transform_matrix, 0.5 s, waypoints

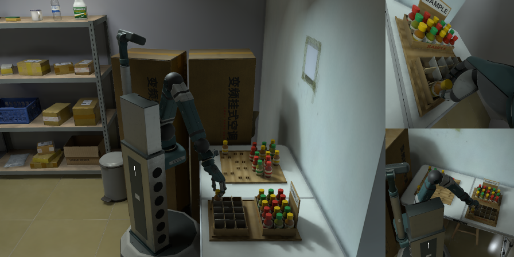R 20 -475 100, 0 0 -100, -11 -99 0, 34, tips 15 22 125, 21 71 126, 4 70 126. Base. Camera -965 -1462 1063, 59 70 -41, 76 -65 -2
matrix: 0.994 -0.110 -0.004 0.020 -0.110 -0.994 -0.003 -0.475 -0.003 0.003 -1.000 0.100; gripper: 0.034; thumb: 0.015 0.022 0.125; index: 0.021 0.071 0.126; middle: 0.004 0.070 0.126
base: 0.000 0.000 0.000

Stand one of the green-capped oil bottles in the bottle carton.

matrix: 0.994 -0.106 -0.004 0.021 -0.106 -0.994 -0.003 -0.475 -0.004 0.003 -1.000 0.110; gripper: 0.038; thumb: 0.015 0.020 0.125; index: 0.021 0.074 0.126; middle: 0.004 0.074 0.126
